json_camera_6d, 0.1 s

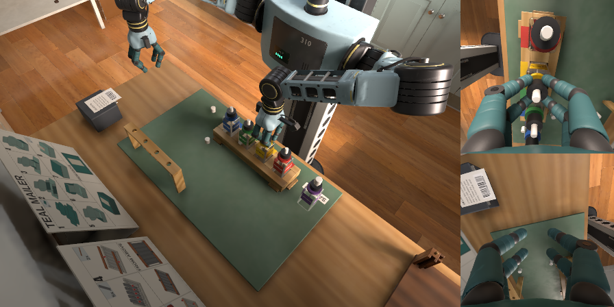R -278 -308 977, 0 56 83, 84 -44 31, 30, tips 18 -23 131, 19 23 131, -19 23 131, -19 -23 131. L 115 -51 900, 0 56 83, -65 63 -43, 12, tips 19 14 131, 19 -14 131, -19 -14 131, -19 14 131. Base. Camera 1659, 1 -56 -83
{"right": {"position": [-0.278, -0.308, 0.977], "rotation": [-0.539, -0.697, 0.473, 0.842, -0.444, 0.306], "gripper": 0.030, "thumb": [0.018, -0.023, 0.131], "index": [0.019, 0.023, 0.131], "middle": [-0.019, 0.023, 0.131], "ring": [-0.019, -0.023, 0.131]}, "left": {"position": [0.115, -0.051, 0.900], "rotation": [0.759, 0.540, -0.364, -0.651, 0.626, -0.429], "gripper": 0.012, "thumb": [0.019, 0.014, 0.131], "index": [0.019, -0.014, 0.131], "middle": [-0.019, -0.014, 0.131], "ring": [-0.019, 0.014, 0.131]}, "base": [0.000, 0.000, 0.000]}

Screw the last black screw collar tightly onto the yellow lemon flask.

{"right": {"position": [-0.278, -0.308, 0.977], "rotation": [-0.539, -0.697, 0.473, 0.842, -0.444, 0.306], "gripper": 0.030, "thumb": [0.018, -0.023, 0.131], "index": [0.019, 0.024, 0.131], "middle": [-0.019, 0.023, 0.131], "ring": [-0.019, -0.023, 0.131]}, "left": {"position": [0.115, -0.051, 0.900], "rotation": [0.758, 0.540, -0.364, -0.652, 0.626, -0.429], "gripper": 0.000, "thumb": [0.019, 0.010, 0.129], "index": [0.019, -0.009, 0.129], "middle": [-0.019, -0.009, 0.129], "ring": [-0.019, 0.008, 0.128]}, "base": [0.000, 0.000, 0.000]}
